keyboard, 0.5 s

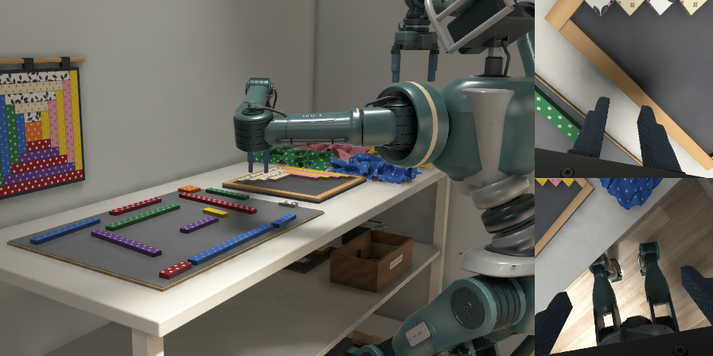R 395 108 1693, 0 100 0, 89 0 45, 110. L -20 348 1630, -1 100 0, 100 1 0, 30. Base. Camera 419, 0 22 97, 100 -1 0

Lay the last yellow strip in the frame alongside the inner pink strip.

L> a39 f1 s93 q20
